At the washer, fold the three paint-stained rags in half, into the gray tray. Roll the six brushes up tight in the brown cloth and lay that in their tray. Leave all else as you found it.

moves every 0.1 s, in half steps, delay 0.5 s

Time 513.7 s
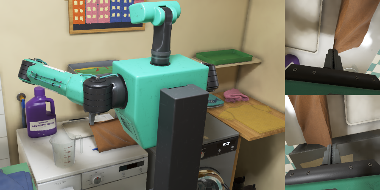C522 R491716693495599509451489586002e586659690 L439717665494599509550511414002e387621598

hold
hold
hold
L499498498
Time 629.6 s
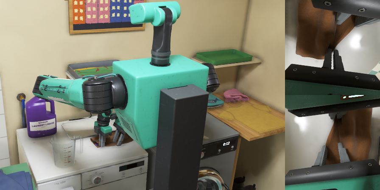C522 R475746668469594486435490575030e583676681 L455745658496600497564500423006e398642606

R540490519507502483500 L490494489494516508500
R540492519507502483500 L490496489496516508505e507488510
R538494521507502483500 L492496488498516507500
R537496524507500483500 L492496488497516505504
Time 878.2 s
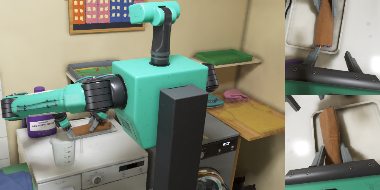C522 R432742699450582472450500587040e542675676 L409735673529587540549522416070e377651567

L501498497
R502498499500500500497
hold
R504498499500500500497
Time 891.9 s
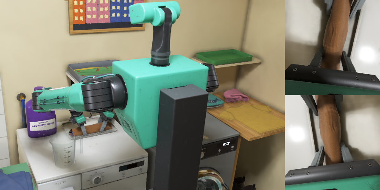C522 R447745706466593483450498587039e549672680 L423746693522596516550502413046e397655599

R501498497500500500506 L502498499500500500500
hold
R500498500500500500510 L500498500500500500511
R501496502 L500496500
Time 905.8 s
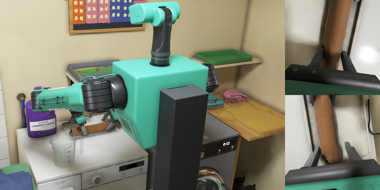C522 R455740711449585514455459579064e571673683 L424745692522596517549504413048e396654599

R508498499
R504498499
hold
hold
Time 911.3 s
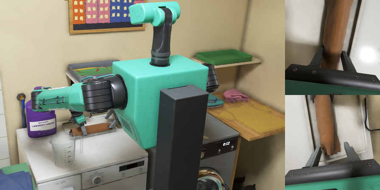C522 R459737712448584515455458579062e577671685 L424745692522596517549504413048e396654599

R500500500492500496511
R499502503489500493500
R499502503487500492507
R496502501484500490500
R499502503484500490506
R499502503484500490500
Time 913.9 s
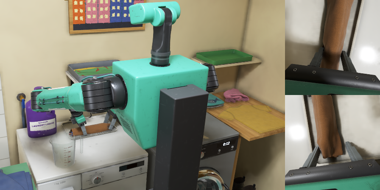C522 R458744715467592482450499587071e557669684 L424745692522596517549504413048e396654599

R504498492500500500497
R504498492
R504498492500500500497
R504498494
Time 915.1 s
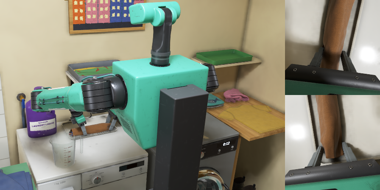C522 R459745712467593482450499587053e560670684 L424745692522596517549504413048e396654599

R502498499500500500497
R500498500
R499496498500500500497
hold
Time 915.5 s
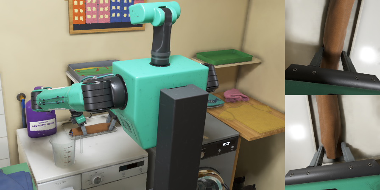C522 R459745712467593482450499587047e560670684 L424745692522596517549504413048e396654599

R502498499500500500497
hold
R501498497501500502497
hold
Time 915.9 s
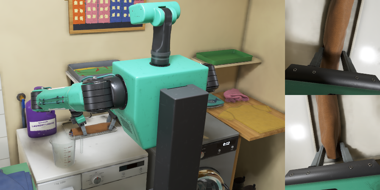C522 R459745712467593482450500587041e560670684 L424745692522596517549504413048e396654599

R502498499500500500497
hold
R499498498500500500497
R499498498
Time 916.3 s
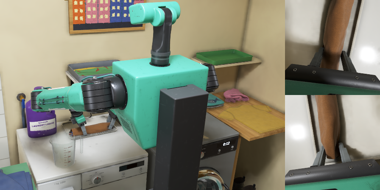C522 R459745712467593482450500587035e559670684 L424745692522596517549504413048e396654599

hold
hold
hold
hold
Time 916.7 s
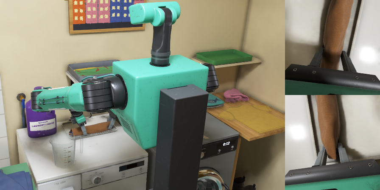C522 R459745712467592482450499587029e560670684 L424745692522596517549504413048e396654599

R501498497500500500503
R502496499502500499507
hold
R500496500501500502505
R499498498501500502500
R501498497502500499505
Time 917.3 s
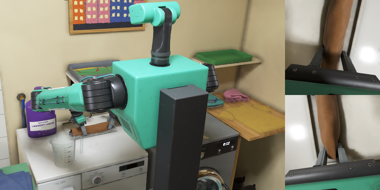C522 R459745712467592482450499587026e559670684 L424745692522596517549504413048e396654599

R501498497502500499500
R500496500501500502507
R500496500503500501500
R501496502503500501509
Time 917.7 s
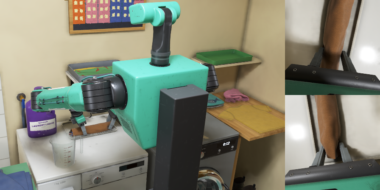C522 R459744713466593482450499587038e559670684 L424745692522596517549504413048e396654599

R499494503505500503500
R499494503505500503509
R499492503505500503500
R499492503506500504504e499494504
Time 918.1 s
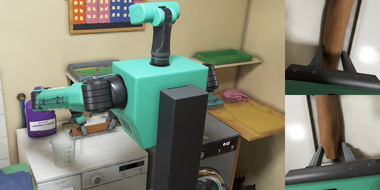C522 R459744713466593483450498587050e560670684 L424745692522596517549504413048e396654599

R501494502
R500496500503500501500
R500496500503500501500
hold
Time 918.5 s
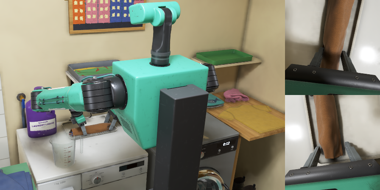C522 R458744713465593486450495587068e560670684 L424745692522596517549504413048e396654599

hold
hold
hold
L499496498502500499503
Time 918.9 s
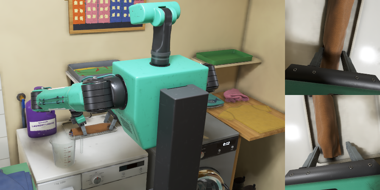C522 R458743714463592488450491586072e562669685 L424745692522596517549504413048e396654599

R501498497503500501500 L500496500503500501511
R501496497 L501496502
R503494497503500501500 L501494502503500503507
R501494497505500503500 L499492503505500503500
R501494497505500503503 L499492503505500503505
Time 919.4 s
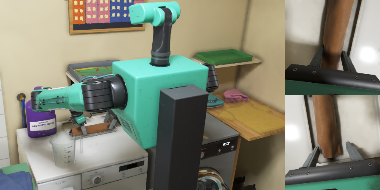C522 R458743714463592489450490586072e562669685 L424745692522596517549504413050e396654599

R501492497506500504500 L499490503508500504500
R501490497508500504505 L498488501510500505503
R503488497510500505500 L497486499513500506500
R501484496513500506500 L499484498513500508503
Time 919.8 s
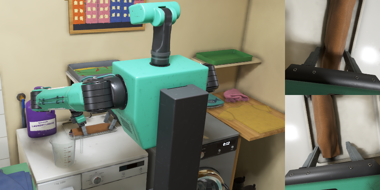C522 R458742714462592491451488586072e563669685 L423745693521596519549506413066e396654599

R501484497513502508500 L501482497516500510500e487484492
R501484497513500508505 L501480497516500510503e487482492
R503482497513500506500 L503480497515500508500e486486490
R503480497513500506500 L503480497515500508503
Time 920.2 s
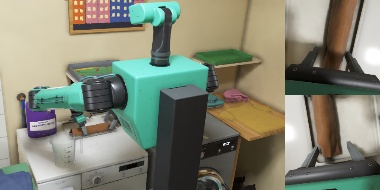C522 R458741714459591495451483585077e565669686 L423743694518595524549513414074e394653597

R503478497513500508500 L503478495515500508500
R502478493513500508503 L503476495515500508500
R506480492513500506500 L501478489513500508500
R509482489509502503500 L503480484509500508500
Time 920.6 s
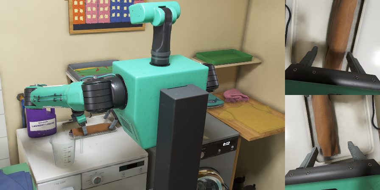C522 R458738714454589504452472583082e570669686 L423739694511593535548526416080e390649594

R514484485508502499500 L501482477504498507500
R517486482507504496497 L500484473501496508500
R519486481505504496500 L498484469499496509500
R521486481505502496500e511492503 L498484469498496507497
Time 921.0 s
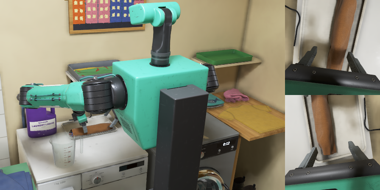C522 R458734713450585512454461580085e575669687 L423735693506589545546537419083e387647591

R522486483504502494500e509490503 L498484469500496506500
R519486481504504494500e507494502 L498486469498496507500
R519486481504504494500e505496503 L497486470496496508500
R520486483506504492497 L497484470496496508500
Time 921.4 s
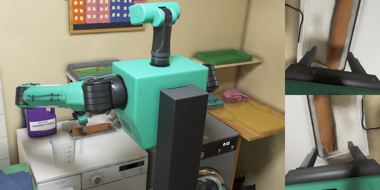C522 R461731710451585519456457579082e579668687 L423732688500588547545542421083e384646587

R520484485504504492500 L494484468494496508500
R522484484503504491500 L492484469494496508500e495484497
R522484484503504491500 L492484469494496508500e496482499
R520484485503504491500 L495484470494496508500
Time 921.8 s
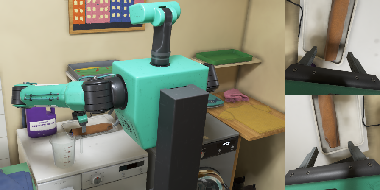C522 R465728707454586523456456578082e582667687 L422729682494589546545544422083e382644584

R517488488502504493500 L495486477494496508500
R511490490503502495500 L496490482496496506500
L498494488
hold
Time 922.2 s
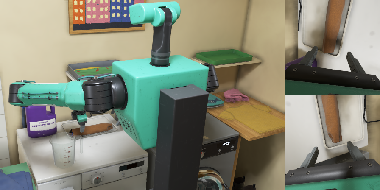C522 R470725704460588527455456578079e584665688 L421725676487590543545544422080e380641582

hold
hold
hold
hold
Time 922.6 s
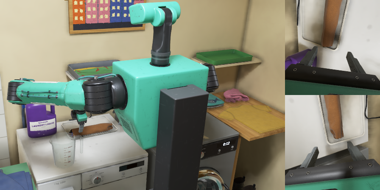C522 R473723702465589529455457578079e585664688 L420723671482590539545543422080e379638581

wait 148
R505494496 L505496496
R510490493500500500504 L511492494500500500503
R518484486 L522484489
R523480480499502498500 L530478482498500501503
R529474474 L537474478
R533470473499500498505 L539472477498498501500
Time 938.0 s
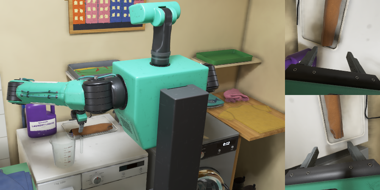C522 R473723702465589529455457578079e584664688 L420723671482590539545543421080e379638581

R535470472499500496500 L541470476
R533470473499500496503 L543470478498500501505
R533470473 L543470478498500501500e508488518
R533470471501502497503 L543470476498500501503e508486518
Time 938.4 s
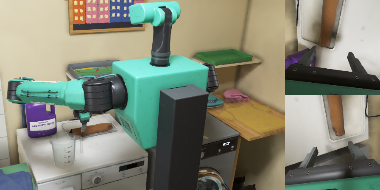C522 R477720699466589529455457579083e587663688 L424720669482591538545542421086e379637581

R534470470 L543470476498500501500e507490517
R533470471499500498503 L543470476498500501503e508488518
R533472473499500496500 L543470476e511492520
R533472473 L541470476498498501500e511492520
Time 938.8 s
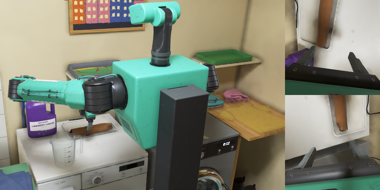C522 R484714693468590529455459579091e593660689 L433714664481591537545541421091e379636583

R529474474 L537474478
R524476477499500498503 L532478481497500499503
R518484484 L525484486
R511490488 L514488491
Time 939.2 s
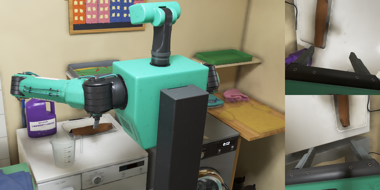C522 R491707687469591529455459579097e598658689 L442707659481591536545541421097e381633586

R506494492
hold
hold
hold
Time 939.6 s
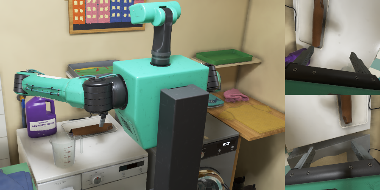C522 R497702682470591529454460580100e602655688 L450702656481592534546539420100e383632590

hold
hold
L501500496
hold
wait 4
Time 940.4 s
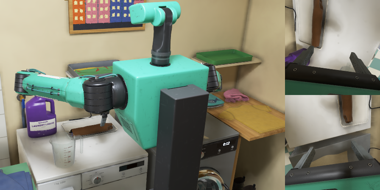C522 R498702682471591529454460580100e604655688 L451702655481592534546539420100e383631591

hold
hold
hold
hold
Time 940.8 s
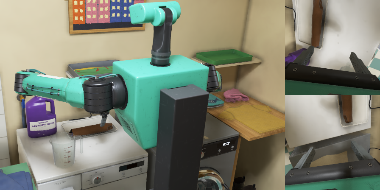C522 R498702682471591529454460580100e604655688 L451702655481592534546539420100e383631591

hold
hold
hold
hold
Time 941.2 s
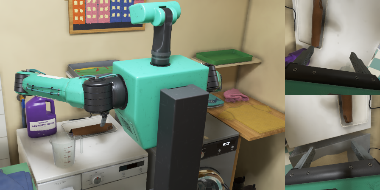C522 R498702682471591529454460580100e604655688 L451702655481592534546539420100e383631591

done
